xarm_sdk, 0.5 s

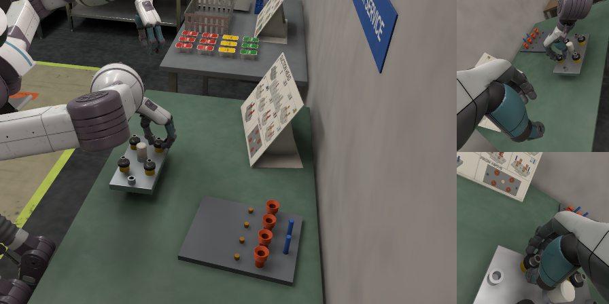R 562 254 108, 1 0 -100, 99 -15 1, 26, tips 18 35 152, 35 81 154, 9 83 154. L 453 579 303, 0 0 -100, -71 71 0, 50, tips 21 -23 153, 30 -93 155, 6 -94 154. Base. Camera 888 -952 981, -6 81 -59, 99 12 6
right.set_servo_cartesian([561.6, 254.1, 107.7, 179.7, -0.3, 81.1])
right.set_gripper_position(189)
right.move_thumb(17.7, 35.4, 152.2)
right.move_index(35.1, 81.4, 154.0)
right.move_middle(9.1, 82.9, 153.8)
left.set_servo_cartesian([452.5, 578.9, 302.7, -180.0, 0.1, -135.1])
left.set_gripper_position(356)
left.move_thumb(21.3, -23.0, 153.2)
left.move_index(29.7, -92.8, 154.6)
left.move_middle(6.0, -93.6, 154.3)
base.move(0.0, 0.0, 0.0)

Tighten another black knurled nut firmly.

right.set_servo_cartesian([561.8, 252.8, 108.6, 179.5, -0.2, 69.1])
right.set_gripper_position(82)
right.move_thumb(28.0, 63.3, 143.2)
right.move_index(32.1, 68.1, 150.0)
right.move_middle(8.2, 68.0, 148.0)
left.set_servo_cartesian([452.4, 578.3, 303.0, -180.0, 0.2, -135.1])
left.set_gripper_position(352)
left.move_thumb(21.3, -23.1, 153.2)
left.move_index(29.7, -92.8, 154.7)
base.move(-0.2, 0.0, 0.0)
